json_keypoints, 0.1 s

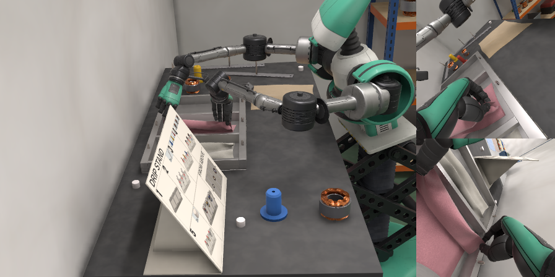R 732 -128 76, 43 -9 -90, 21 98 0, 0, tips 15 40 124, 16 55 125, 7 44 65, -10 42 58, -22 41 53. L 515 -72 60, 1 0 -100, 27 96 0, 0, tips 15 -46 122, 19 -58 125, 3 -58 125, -13 -52 121, -27 -54 109. Base. Camera 758 1527 845, -9 -88 -46, -99 14 -7
{"right": {"points": [680.8, -117.3, 183.8, 730.0, -137.8, 75.8, 734.1, -118.2, 75.8], "thumb": [15.4, 40.3, 123.6], "index": [16.5, 55.0, 125.2], "middle": [6.8, 44.1, 64.9], "ring": [-10.3, 42.4, 57.8], "little": [-21.8, 40.7, 52.7]}, "left": {"points": [513.9, -71.2, 180.0, 518.1, -61.9, 60.1, 512.7, -81.1, 60.0], "thumb": [14.7, -46.3, 121.6], "index": [19.1, -57.9, 125.3], "middle": [3.3, -57.6, 125.3], "ring": [-12.8, -52.0, 121.2], "little": [-27.1, -54.0, 109.2]}, "base": [0.0, 0.0, 0.000]}

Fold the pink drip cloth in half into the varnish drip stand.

{"right": {"points": [683.4, -105.2, 187.9, 732.7, -125.8, 79.9, 736.8, -106.2, 79.9], "thumb": [15.9, 45.5, 121.9], "index": [17.3, 49.6, 123.4], "ring": [-10.5, 42.6, 56.8], "little": [-21.5, 40.7, 52.8]}, "left": {"points": [515.9, -60.8, 184.5, 520.0, -51.3, 64.5, 514.6, -70.6, 64.5], "thumb": [19.4, -71.7, 107.6], "index": [19.6, -38.7, 117.1], "middle": [4.2, -48.1, 121.1], "ring": [-12.7, -51.8, 121.2], "little": [-27.9, -54.7, 109.2]}, "base": [0.1, -0.1, 0.000]}
